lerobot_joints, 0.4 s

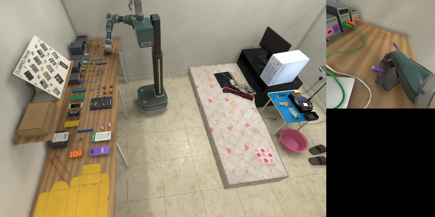R joints 83 44 -126 106 -132 94 8, 482 -296 -4, 38 -16 -91, -23 -97 7, 3, tips 18 34 105, 20 60 109, 7 43 64, -9 41 57, -21 40 52. Torso joints 701. Base. Camera 262 1647 1305, -15 -58 -80, -97 26 -1
{"j1.pos": 83.5, "j2.pos": 43.8, "j3.pos": -126.3, "j4.pos": 105.8, "j5.pos": -132.2, "j6.pos": 94.1, "j7.pos": 7.8, "grip.pos": 3, "thumb_x.pos": 18.3, "thumb_y.pos": 33.7, "thumb_z.pos": 105.5, "index_x.pos": 20.5, "index_y.pos": 59.8, "index_z.pos": 108.5, "middle_x.pos": 6.6, "middle_y.pos": 43.4, "middle_z.pos": 64.1, "ring_x.pos": -9.4, "ring_y.pos": 40.6, "ring_z.pos": 57.5, "little_x.pos": -21.0, "little_y.pos": 40.2, "little_z.pos": 52.1, "t1.pos": 701.2, "forward.pos": 0.0, "left.pos": 0.0, "turn_left.pos": 0.0}

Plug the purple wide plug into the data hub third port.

{"j1.pos": 87.6, "j2.pos": 44.1, "j3.pos": -124.5, "j4.pos": 107.9, "j5.pos": -129.1, "j6.pos": 97.6, "j7.pos": 4.8, "grip.pos": 0, "thumb_x.pos": 19.6, "thumb_y.pos": 44.5, "thumb_z.pos": 100.1, "index_x.pos": 20.3, "index_y.pos": 46.7, "index_z.pos": 101.1, "middle_x.pos": 6.6, "middle_y.pos": 44.9, "middle_z.pos": 62.2, "ring_x.pos": -10.4, "ring_y.pos": 41.5, "ring_z.pos": 56.6, "little_x.pos": -20.9, "little_y.pos": 41.3, "little_z.pos": 51.5, "t1.pos": 701.2, "forward.pos": 0.1, "left.pos": 0.0, "turn_left.pos": 0.0}
